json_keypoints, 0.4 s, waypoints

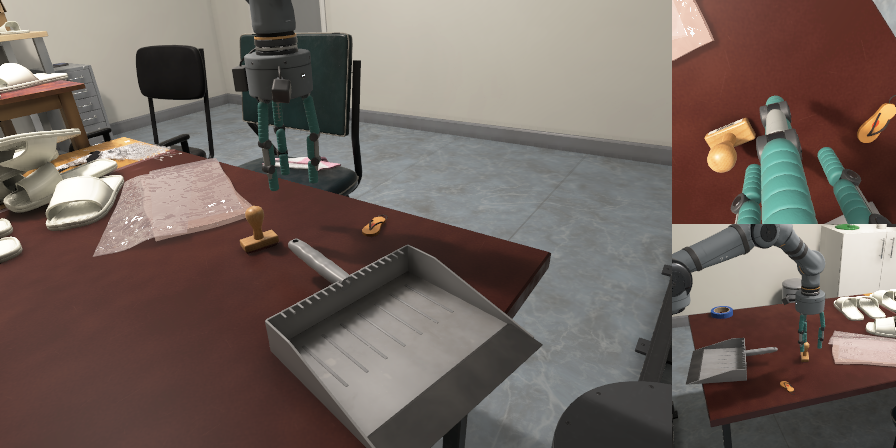R 672 162 111, 2 1 -100, 0 -100 -1, 64. Base. Camera 138 651 387, 59 -66 -47, -77 -64 -8
{"arm": {"points": [669.5, 160.6, 230.6, 671.7, 203.5, 111.0, 671.7, 119.9, 110.2]}, "base": [0.0, 0.0, 0.000]}

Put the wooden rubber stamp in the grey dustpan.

{"arm": {"points": [677.9, 222.3, 218.4, 685.7, 264.4, 99.7, 685.7, 186.6, 97.7]}, "base": [0.0, -0.2, 0.000]}
